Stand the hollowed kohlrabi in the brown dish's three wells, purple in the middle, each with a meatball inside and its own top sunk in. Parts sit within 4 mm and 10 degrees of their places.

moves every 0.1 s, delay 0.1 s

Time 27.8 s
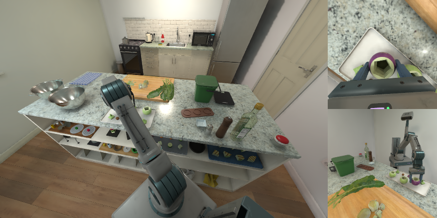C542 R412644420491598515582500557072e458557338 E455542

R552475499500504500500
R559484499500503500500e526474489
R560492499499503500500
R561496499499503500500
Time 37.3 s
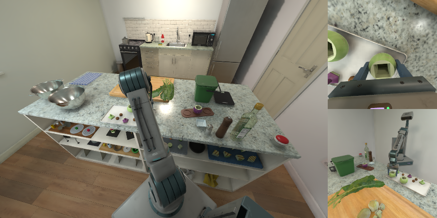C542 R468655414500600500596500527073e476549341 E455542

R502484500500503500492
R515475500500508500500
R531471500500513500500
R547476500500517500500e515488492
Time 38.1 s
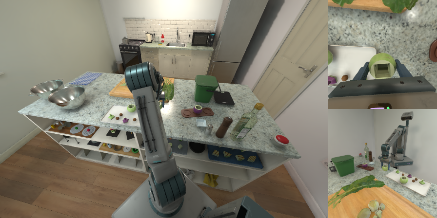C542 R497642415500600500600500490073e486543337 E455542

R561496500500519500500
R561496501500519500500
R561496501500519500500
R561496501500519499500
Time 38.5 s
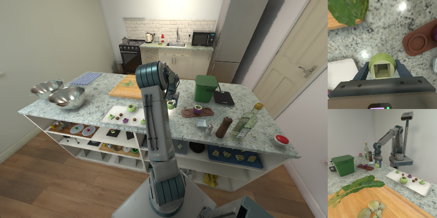C542 R521640415499600500593501464073e494544340 E455542

R560496500500519499500
R558498500500518500500
R553501500500516500500
R538506500500512500500
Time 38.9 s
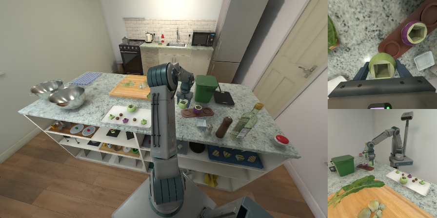C542 R545640415499600500581500442073e503548345 E455542

R520508501500508499500
R507506500
R502502500
hold
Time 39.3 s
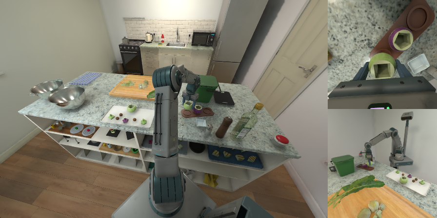C542 R550642415500600500577500436073e506550347 E455542

hold
hold
R500508499
R501517499500501501500
R501523499
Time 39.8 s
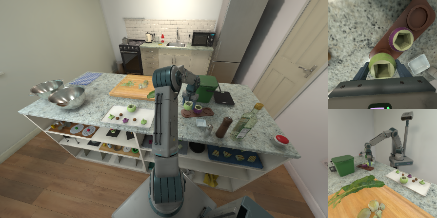C542 R551645415500600500577500436073e506551349 E455542

R501522499500500500500
R499517499
R499512500
R500507501
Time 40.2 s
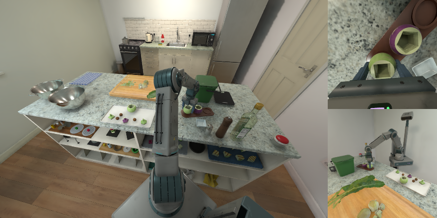C542 R551653414500600500577500436073e506553351 E455542

R500505500
hold
hold
hold
R500501500500500500517
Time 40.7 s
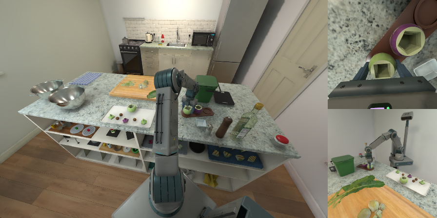C542 R551654414500600500577500436073e507554351 E455542

hold
R500501500
hold
R500496500
R500488500
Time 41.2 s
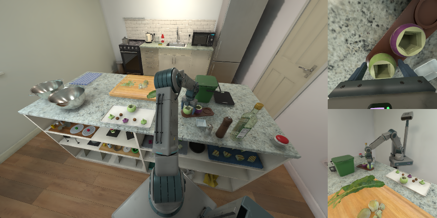C542 R551654414500600500577500436090e507554351 E455542

R495475500501499500500
R487462500501497499500
R472460501501495499500
R457468502501494499500
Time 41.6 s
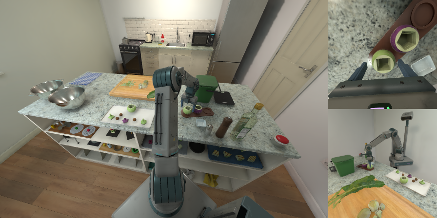C542 R547643415501600501578500438090e503548345 E455542

R446481503502494499500
R441490503502493498500
R439495504502493498500e470493486
R439499504502494499500
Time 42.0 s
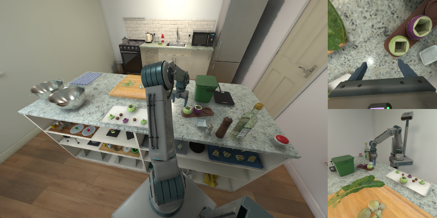C542 R526636416503600504584500446090e492543338 E455542

R439501504502494499500
R440502503502494499500
R439503503502493499500
R439503503502493499500
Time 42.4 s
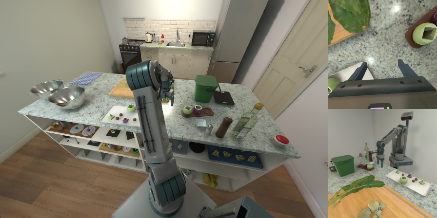C542 R501636417504600507588500453090e482542335 E455542

R439502504502494499500
R440502504502494499500
R440502503503494500500
R439502503503493500500
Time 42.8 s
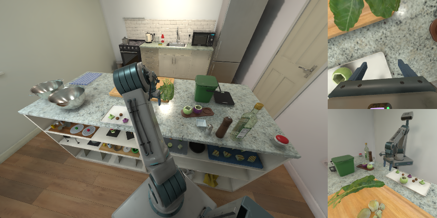C542 R477637419505599510592500461090e473544332 E455542

R439502503503493499500
R439503504502493499500
R440504503502494500500
R442505503502494500500
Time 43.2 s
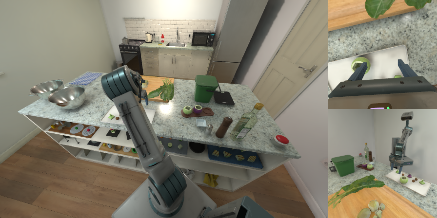C542 R452638421504599514595500470090e463549332 E455542

R452508502502495500500
R469510502502496500500
R486509501
R496505501
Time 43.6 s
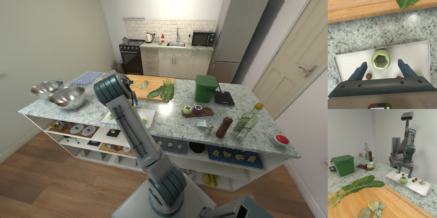C542 R435641422504599517597500476090e457554333 E455542

hold
hold
hold
hold
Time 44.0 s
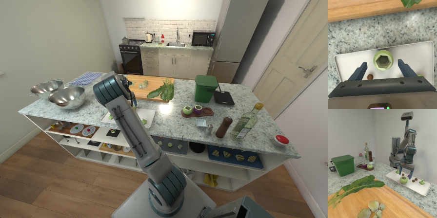C542 R434642422504598517597501476090e456554333 E455542

R501511500
R503521501500500499500
R503528501
R501526501
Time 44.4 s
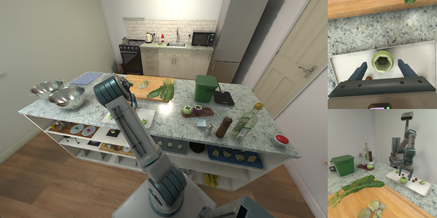C542 R435649422505598517597500476090e455556335 E455542

R500519500
R501511500
R501504501
hold
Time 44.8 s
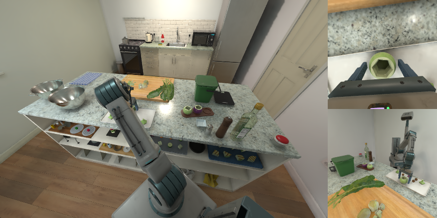C542 R435654422505598517597500476090e454558336 E455542

R500500500
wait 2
R500499500500500500492
hold
R500500500500500500492
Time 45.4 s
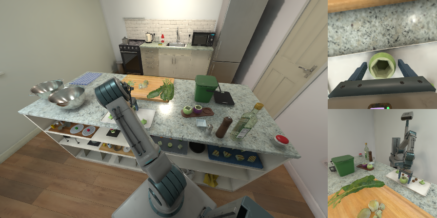C542 R435654422504598517597500476082e454558336 E455542

R500500500500500500492
hold
R500500500500500500492
R500500500500500500492
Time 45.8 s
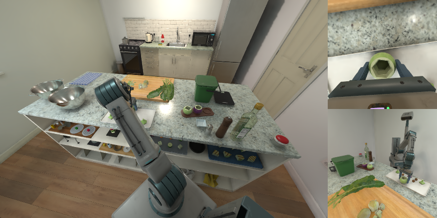C542 R435654422504598517597500476074e454558336 E455542

hold
R500500500500500500492
hold
R500497500
R500492500
R503481500
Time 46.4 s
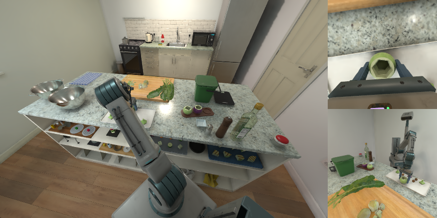C542 R435654422505598517597500476073e455558336 E455542

R509471500500502500500
R523467500500503500500
R540471499500504500500e517480491
R554480499500505500500
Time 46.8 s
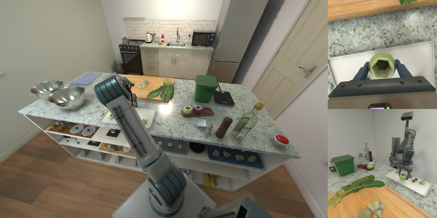C542 R441643422505598517596500474073e460551333 E455542

R560487499500506500500
R561493499500506500500
R561496499500505500500
R561497499500505500500
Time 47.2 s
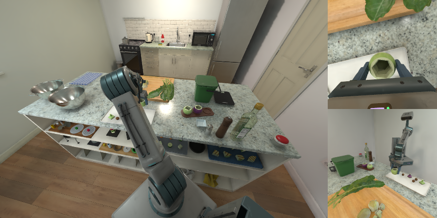C542 R465638421506598517594500466073e469545332 E455542

R561497499500505499500
R562498499500506499500
R561498499499506500500
R561497499500505500500
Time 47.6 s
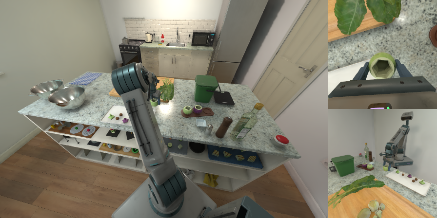C542 R490638421508598516591500459073e479542333 E455542

R561497499500505500500
R561497499500505500500
R561498499500506500500
R561498499500505499500
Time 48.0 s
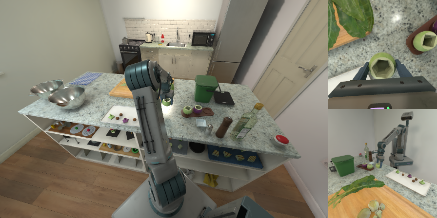C542 R515637420508598515588500453073e489541336 E455542

R561497499500505499500
R561497499500505500500
R562498498500506500500
R561498498500506500500
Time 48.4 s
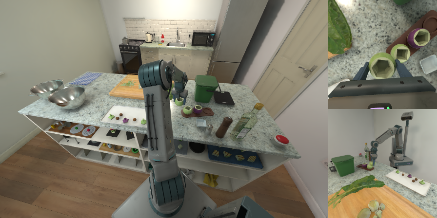C542 R539636420510598514584500446073e499543340 E455542

R560497499500505500500
R561498499500505500500
R561498499500505500500
R561499498500505499500
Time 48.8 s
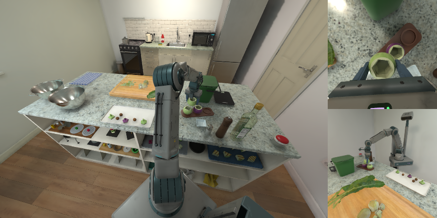C542 R564635419510599513580500440073e511548345 E455542

R560500498500505499500
R555505499501505500500
R547511499501505500500
R532515499500504500500
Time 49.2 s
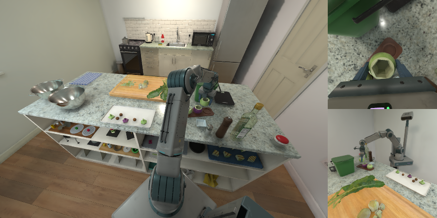C542 R588636419511598513576500435073e524556350 E455542

R516515500
R504511500
R500504500
hold
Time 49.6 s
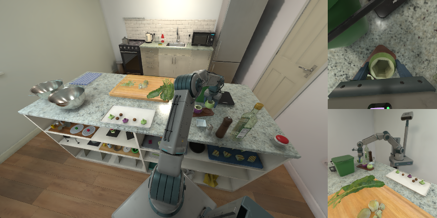C542 R594642418512599512574500432073e528559352 E455542

hold
R500508501
R500517502e498508507
R500524502
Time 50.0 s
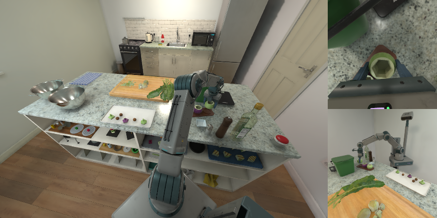C542 R594645419512598512574500432073e528560353 E455542

R499522501
R499517499
R499512499
R500507501
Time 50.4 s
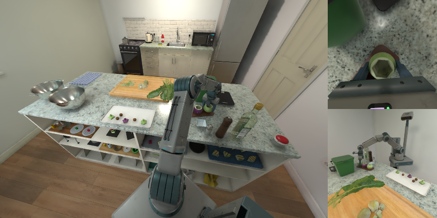C542 R594653419512598512574499432073e528563355 E455542

R500505500
R500502500
hold
hold
R500502500500500500517
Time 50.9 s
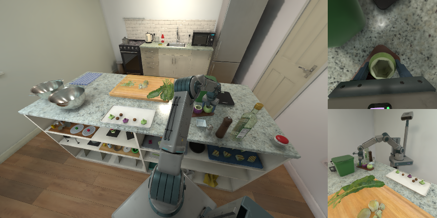C542 R594654419512598513574499432073e528564356 E455542

hold
hold
hold
R499496499
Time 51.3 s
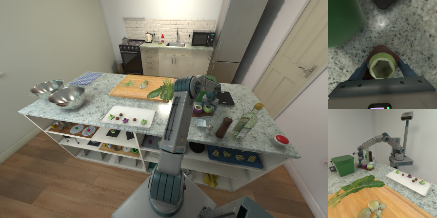C542 R594654419512598512574499432090e528564356 E455542

R500491500
R496481499
R489471498500499501500
R474468496499497501500
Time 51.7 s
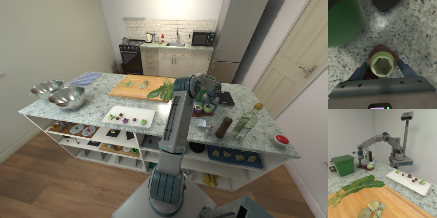C542 R592647419512598513574500433090e526560353 E455542

R458474492498497501500
R445484491498496501500
R441492490499496501500
R440498489499496501500
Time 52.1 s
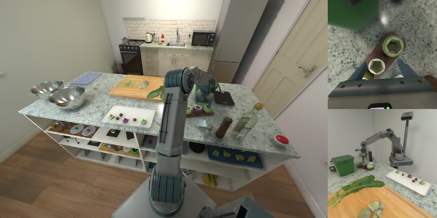C542 R573640416510599512578500437090e514550347 E455542

R440500489498496502500
R439501489498496502500
R440501490498497501500
R440501489498497501500
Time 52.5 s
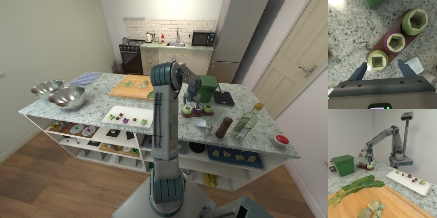C542 R548640411507599510581500441090e502542339 E455542

R440501490498496501500
R440501489498496502500
R439502490498496502500
R439501490498496501500
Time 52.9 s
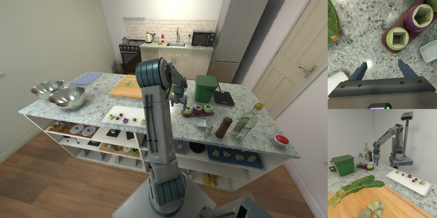C542 R523641407505600508584500445090e492538332 E455542

R440501490498496501500
R440501489498496501500
R440502489498496501500
R439502489498496501500
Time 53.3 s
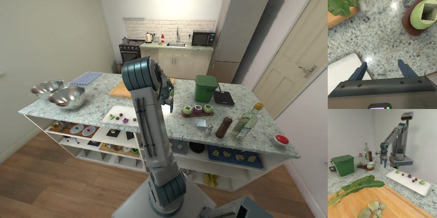C542 R499641403504600505587499450090e484536327 E455542

R439501490498496502500
R440501489498496502500
R440501489499497501500e478503491
R439502489499496501500e477505492
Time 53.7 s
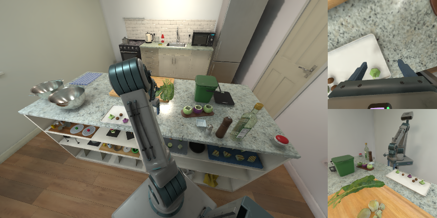C542 R474642399502600503589500455090e476537323 E455542

R439502489498496501500
R444503490498496501500
R450504492498497501500
R462507493499498501500
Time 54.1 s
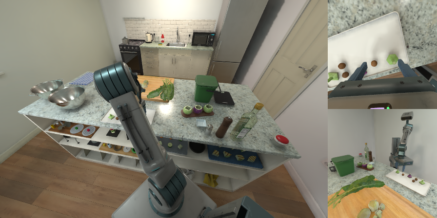C542 R452643395501600501592500460090e467539321 E455542

R477510496499498501500
R491508498
R498505500
hold
